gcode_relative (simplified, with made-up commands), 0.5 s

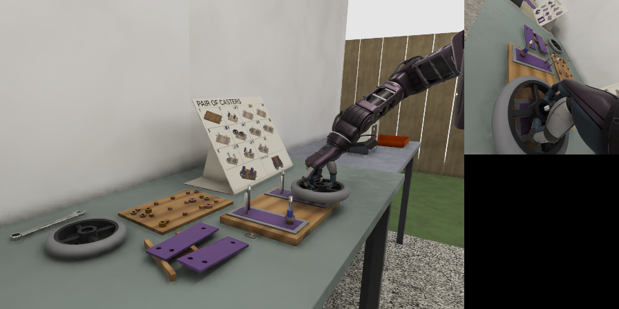R 386 -127 51, 2 -1 -100, 65 76 0, 19, tips 14 17 91, 15 59 92, 6 38 53, -9 35 47, -18 35 43. Base. Camera 117 642 307, 56 -80 -21, -82 -58 1

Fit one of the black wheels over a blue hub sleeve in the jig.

G91 G1 X-0.1 Y-3.4 Z-1.5 A0.0 B0.0 C0.0 S4.1
